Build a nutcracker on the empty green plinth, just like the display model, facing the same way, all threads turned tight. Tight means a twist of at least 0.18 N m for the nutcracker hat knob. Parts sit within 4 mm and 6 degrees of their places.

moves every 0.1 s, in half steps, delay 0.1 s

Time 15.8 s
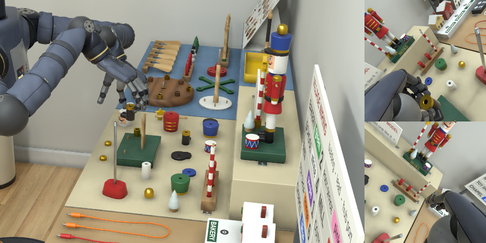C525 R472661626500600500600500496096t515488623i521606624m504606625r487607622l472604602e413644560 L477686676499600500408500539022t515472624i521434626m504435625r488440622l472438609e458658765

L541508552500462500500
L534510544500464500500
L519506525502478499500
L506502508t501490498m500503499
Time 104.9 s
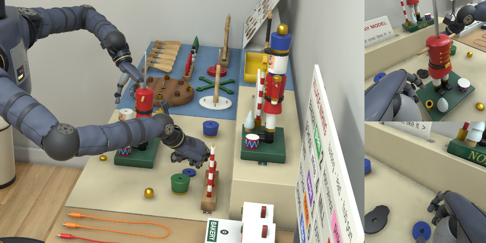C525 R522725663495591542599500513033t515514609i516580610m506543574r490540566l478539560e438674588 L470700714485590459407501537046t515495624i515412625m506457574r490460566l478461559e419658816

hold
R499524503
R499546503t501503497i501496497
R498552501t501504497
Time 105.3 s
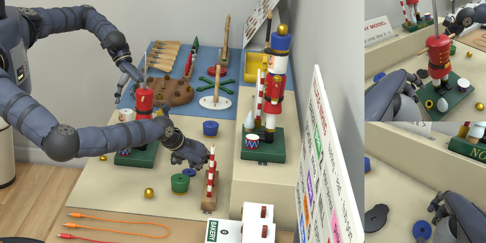C525 R522730663494591542599500513032t515514609i516579610m506543574r490540566l478539560e438677589 L470700714484590459407501537046t515495624i515412625m506457574r490460566l478461559e420658815

R500540500t501505498i501496498 L500500500
R500524500t500505499i500495499
Rt500505500i500495500
Rt500501500i500498500
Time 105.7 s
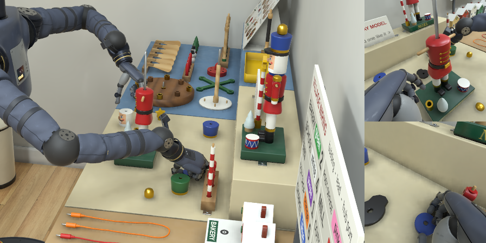C525 R522736663495591542599500513024t516520607i516574608m506543574r490540566l478539560e437679591 L470700714484590459407501537046t515495624i515412625m506457574r490460566l478461559e419658816

Rm500500499r500500499l501500499
Rt500503499i500497499m500500497r500500497l501500498
Rl501500497
Rt500504499i500496499m500500497r500500497
Rm500500497r500500497l500500498
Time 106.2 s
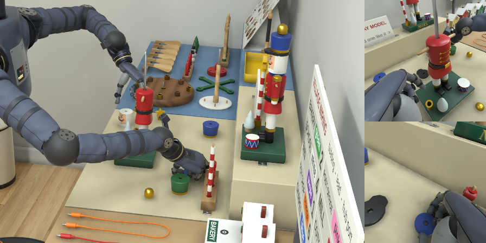C525 R522736663495591542599500513024t516520606i516574608m506543571r490540563l479539557e437679591 L470700714484590459407501537046t515495624i515412625m506457574r490460566l478461559e419658816

Ri501496499m500500497l500501498
Rm500500497r500501498
Rl500501499
hold
hold
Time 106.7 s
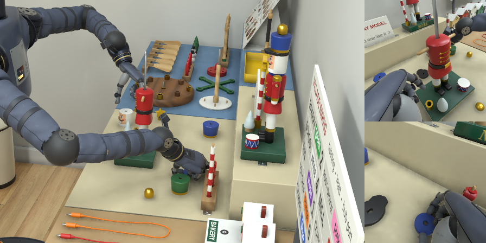C525 R522736663495591542599500513024t516520607i517573608m506543567r490541561l479540555e437679591 L470700714484590459407501537046t515495624i515412625m506457574r490460566l478461559e419658816

R500492500
R500484500
R500476500
R500470500t501505499i501494499m500501498r499501498l500500498
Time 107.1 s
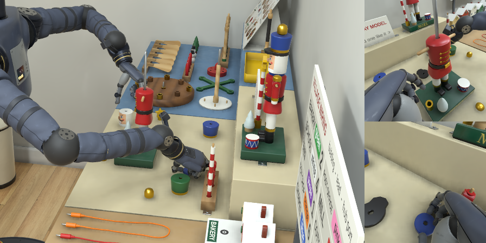C525 R522733663495591542599500513024t516520607i517573608m506543567r490541561l479540555e437678590 L470700714484590459407501537046t515495624i515412625m506457574r490460566l478461559e419658816

R498452501t501504499i500496499e506472489
R497432503t501503499
R497410503t500503499
R494398502m500500501l500500501
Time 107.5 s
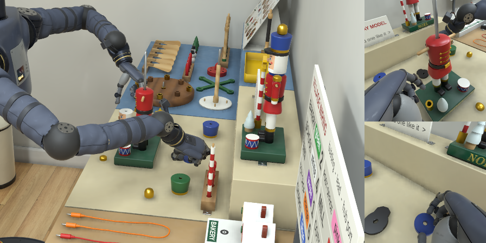C525 R521719664495591542599500513024t517520607i516573608m506544565r490542559l478540553e438672587 L470700714484590459407501537046t515495624i515412625m506457574r490460566l478461559e419658816

R491392504
R488394507500502500500
R485394511t500504499l501500500e508448494
R481394512t500505499i501495499m500500499l501501499e507448495
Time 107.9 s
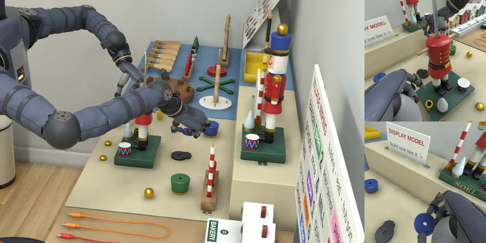C525 R519695665496591542599499512024t517520607i516573608m506544566r490542559l478540554e440661585 L470700714484590459407501537046t515495624i515412625m506457574r490460566l478461559e419658816

R475396517501500502500t500504499i501496499r500500499e506450498
R469400519t500505499i501495499e508450503
R463402524t500504499
R458406529500500500500
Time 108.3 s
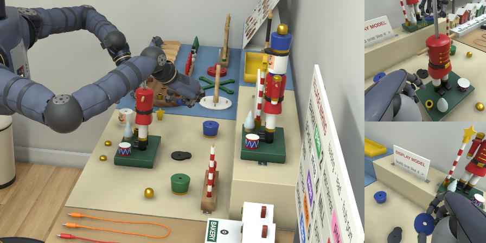C525 R512672669495591542599500511024t517520607i517573608m506544565r490542558l479541553e441651585 L470700714484590459407501537046t515495624i515412625m506457574r490460566l478461559e419658816

R449412534
R442418537500502500500t500505499
R439420541i501495498m500500499r500501499l500500499
R436424544501502502500t500506498i501494497m500500498r500501498e506446519
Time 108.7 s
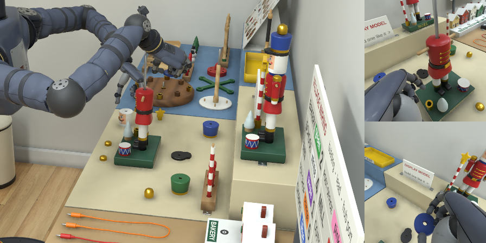C525 R500654677496591542599499510024t517520607i517573608m506544565r490542558l478541553e442641587 L470700714484590459407501537046t515495624i515412625m506457574r490460566l478461559e419658816

R433436548501506502500t500507498i501493497l500500499
R435450551498510501500
R447476548500512500500m500501499
R460500539500512500500l500501499
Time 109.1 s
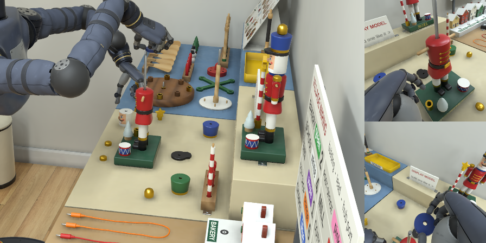C525 R486643688499591542600500503024t516520607i517573608m506545563r490543556l478541552e444631593 L470700714484590459407501537046t515495624i515412625m506457574r490460566l478461559e420658816

R481506521500508500500
Rt500505499i500495499
R500500500t500504499
Rt500503499i500497499m500499502r500500501l501499501
